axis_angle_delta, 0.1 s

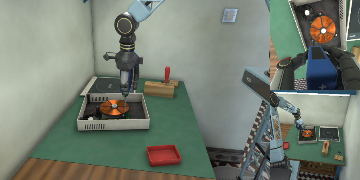R 723 -29 203, -2 -10 -99, -18 -98 10, 36, tips 0 -29 176, 30 29 178, 0 30 178, -30 17 175. Base. Camera 685 741 557, 0 -90 -43, -100 -2 4

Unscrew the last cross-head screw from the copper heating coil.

position: 0.8 0.0 -0.2; rotation: 1.00 0.09 -0.01 1.3; gripper: 2.1; thumb: 0.0 1.9 -0.7; index: 0.0 -1.5 -0.4; middle: 0.0 -1.9 -0.5; ring: 0.0 0.0 0.0
base: 0.0 0.0 0.0
